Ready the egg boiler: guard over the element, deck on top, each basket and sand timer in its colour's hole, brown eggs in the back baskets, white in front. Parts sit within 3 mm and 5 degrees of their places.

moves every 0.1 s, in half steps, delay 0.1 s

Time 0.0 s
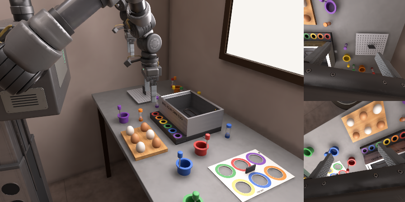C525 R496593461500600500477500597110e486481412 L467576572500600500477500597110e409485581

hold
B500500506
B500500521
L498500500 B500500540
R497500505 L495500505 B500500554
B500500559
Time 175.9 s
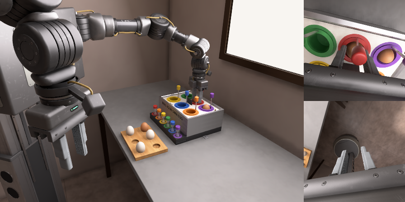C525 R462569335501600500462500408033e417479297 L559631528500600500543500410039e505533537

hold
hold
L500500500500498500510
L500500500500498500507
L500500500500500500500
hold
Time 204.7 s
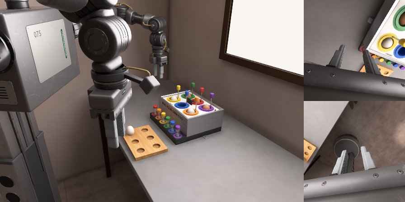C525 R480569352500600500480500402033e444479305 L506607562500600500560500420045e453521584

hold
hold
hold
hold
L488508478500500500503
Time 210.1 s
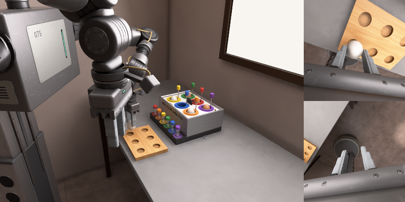C525 R480569351500600500480500402033e444479305 L476638492501600500558500419039e491543545

L595450537500508500500e481438548
L598454541500508500500e478452542
L600452541500508500500e483452531
L599452539500508500500
L599454539502508500500
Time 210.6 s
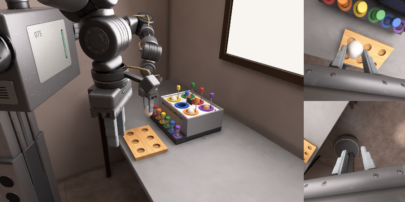C525 R480569351500600500480500402033e444479305 L501626502500600499552500415039e487529554

L599454539502508500500
L598454541500508500500
L598454541500508498500
L596460539500508498500
L587470535502508498500e516474473
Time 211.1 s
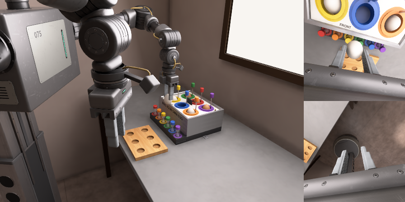C525 R480569351500600500480500402033e444479305 L526614512500600499546499411039e487522553

L567492526502506500500e519488469
L541520516
L519532507
hold
L500504502
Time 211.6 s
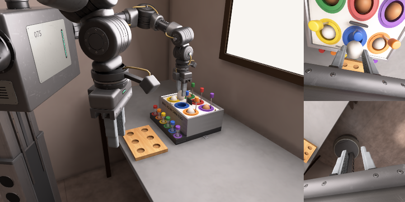C525 R481570351500600500480500402033e444479305 L536617516500600500544500410039e491522548

hold
hold
hold
hold
L507520503
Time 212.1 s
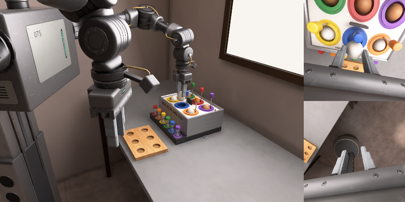C525 R481570351500600500480500402033e444479305 L536617517500600500544500410039e490522548

L511542504500502500500
L509558505
L504556501500500498500
L500546500
L498532500
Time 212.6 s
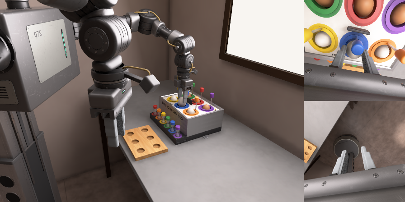C525 R481570351500600500480500402033e444479305 L538629517500600500543500410039e492530546

L498514500
hold
hold
L500500500500500500510
L500500500500500500507
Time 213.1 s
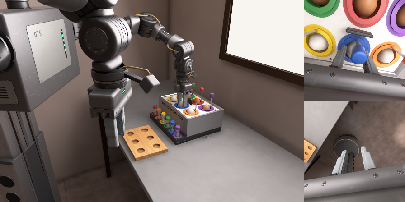C525 R480569351500600500480500402033e444479305 L537631517501600500543500410047e492531546

hold
hold
L500496500
L500474500
L500448500
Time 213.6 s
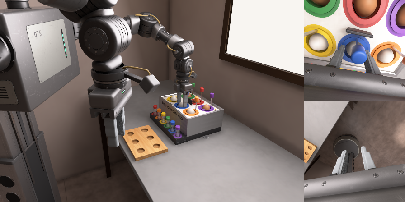C525 R481570351500600500480500402033e444479305 L538628517501600500543499410046e492530546

L498420500
L497402496
L498402486e494438503
L495418470e502436486
L490450439e513448466
